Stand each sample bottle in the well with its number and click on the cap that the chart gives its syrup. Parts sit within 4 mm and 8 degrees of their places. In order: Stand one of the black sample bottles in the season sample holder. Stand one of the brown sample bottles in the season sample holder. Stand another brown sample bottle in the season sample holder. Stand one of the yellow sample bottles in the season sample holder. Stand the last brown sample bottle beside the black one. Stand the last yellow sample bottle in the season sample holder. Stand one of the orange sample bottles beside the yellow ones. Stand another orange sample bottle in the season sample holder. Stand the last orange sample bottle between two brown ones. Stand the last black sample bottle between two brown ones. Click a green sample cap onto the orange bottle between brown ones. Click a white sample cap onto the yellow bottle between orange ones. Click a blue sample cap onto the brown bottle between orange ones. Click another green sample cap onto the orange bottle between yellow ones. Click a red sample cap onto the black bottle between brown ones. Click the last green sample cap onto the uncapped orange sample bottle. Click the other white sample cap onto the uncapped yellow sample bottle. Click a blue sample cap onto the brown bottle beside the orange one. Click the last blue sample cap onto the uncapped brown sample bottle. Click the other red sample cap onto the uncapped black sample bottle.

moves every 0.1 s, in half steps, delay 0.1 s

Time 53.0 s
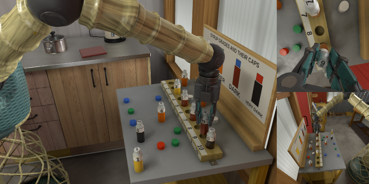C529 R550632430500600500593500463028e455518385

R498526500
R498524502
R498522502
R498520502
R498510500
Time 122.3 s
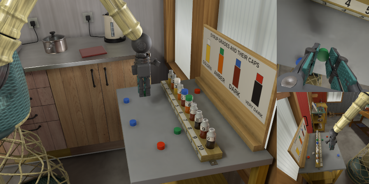C529 R499638502500600499515500401027e429484499

R577462555e508522526
R577462555e512524524
R577462557e518526522
R577464557e520530520
R575466553e524532518
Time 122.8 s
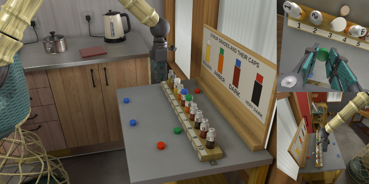C529 R520627517499600499515499401027e432490507

R567472549e524532514
R551484537e522526510
R532500523e518522508
R516514512e514516506
R502522502e510514504
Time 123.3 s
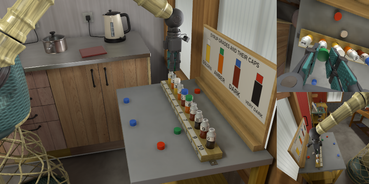C529 R536622529500600499515499401027e439499511

R498516500e506506500
Re502502500
hold
hold
R500510500
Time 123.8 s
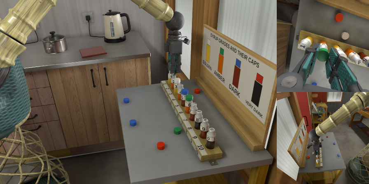C529 R536625529500600500515500401027e439500511

R498520500
R498526500
R498524500
R498524500
R500526500
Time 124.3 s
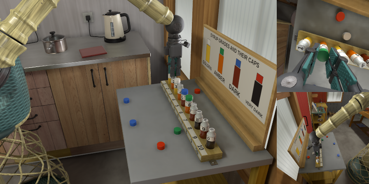C529 R536630529500600500515500401027e441502512

R500524500
R498532500
R500532500
hold
hold
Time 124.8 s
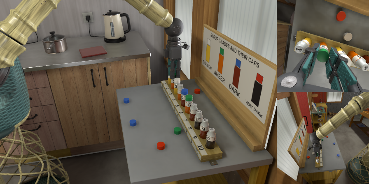C529 R536632529501600500515500401027e442503512

R500510502
R500492502
R500488500
hold
hold
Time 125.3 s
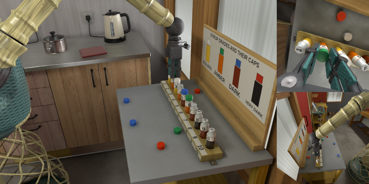C529 R536631529500600500515500401026e441503511

hold
hold
hold
hold
hold
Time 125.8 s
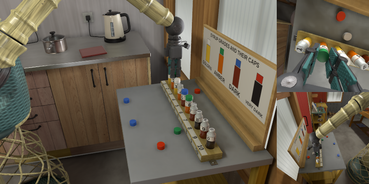C529 R536631529500600500515500401026e441502511

hold
R498504502
R498510500
hold
R500504500500500500513
hold
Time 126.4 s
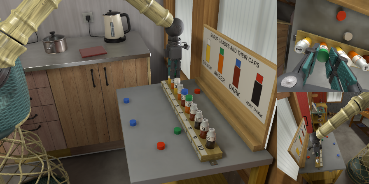C529 R536632529500600500515500401026e442503511

hold
hold
R500496500
R500480500
R504462500
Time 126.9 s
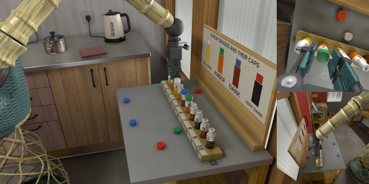C529 R536632529500600500515500401040e442503511

R510450500e490486496
R520452498500500500511e496492496
R536474497e514508494
R546502495e532526491
R558534493e548548493
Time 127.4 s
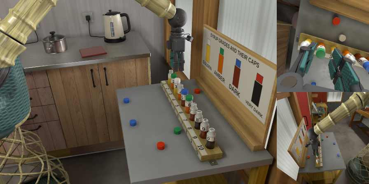C529 R541622528500600500515500401050e441501510

R566556493e560564493
R568570493e564574493
R566572493e560578491
R556564493e552572491
R546552495e540560493
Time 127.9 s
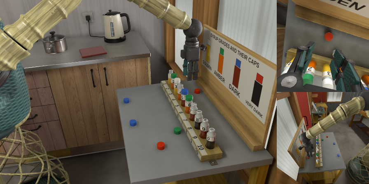C529 R558636526499600499515499401051e456518508

R534536497
R520524500
R508512500
hold
hold
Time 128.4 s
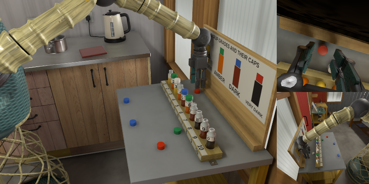C529 R566645526500600500515500401051e463529506

hold
hold
hold
R500512500
R500524502
R500534502
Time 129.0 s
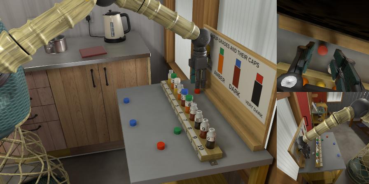C529 R566646525500600500515500401051e464530507

R500532500
R500526498
R500520500
R500512500
hold
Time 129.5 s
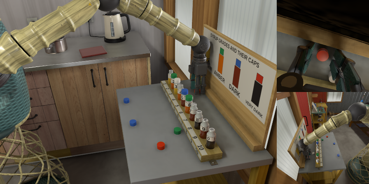C529 R566654526500600500515500401051e466534507

R498498500
R498498500500500500460
R500498502500500500460
R500500500500500500460
R500500500500500500470
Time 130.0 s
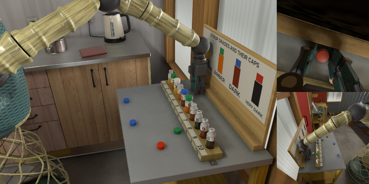C529 R566655526500600500515500401030e466535507

R498496500
R498480498
R498458492
R496434476
R489422456
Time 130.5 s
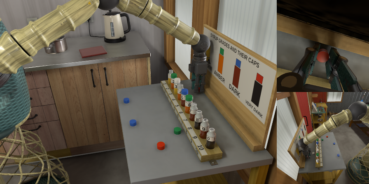C529 R566649524500600500515500401027e464529505

R485422436e479432470
R481434420e479434464
R480448412e483438456
R480458404e487444452
R478466398e489450450
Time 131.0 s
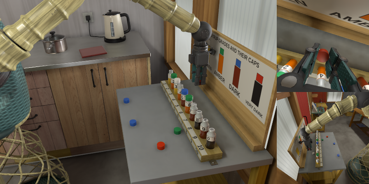C529 R562632507500600500515500401027e459514497

R476472398e489456448
R476476398e491460446
R478480398e491464444
R478484396e493466444
R476486396e493470442
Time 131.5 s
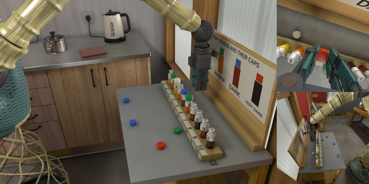C529 R556625476500600500515500401027e456499479

R476486396e493472442
R478490396e495478442
R480496408e497484448
R483504424e499490456
R487512450e504498472
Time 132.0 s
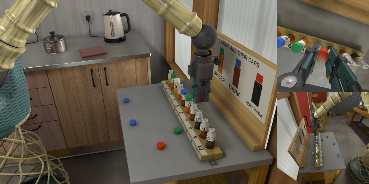C529 R550623450500600500515500401027e455494463

R494514472e506504486
R498508490e504504496
R498502498e502502500
hold
hold
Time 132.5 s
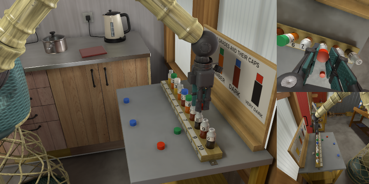C529 R549625444500600500515500401027e456494461

hold
hold
hold
R498498502
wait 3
R498508500
R498518500
R500524500
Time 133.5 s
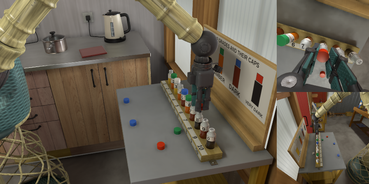C529 R548626444500600500515500401027e456494461

R500526500
R498526500
R498524500
R498520502
R498528500
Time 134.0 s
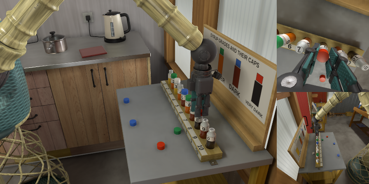C529 R548632444500600500515500401027e459497461

hold
R500530500
hold
hold
R500508500
R500492500
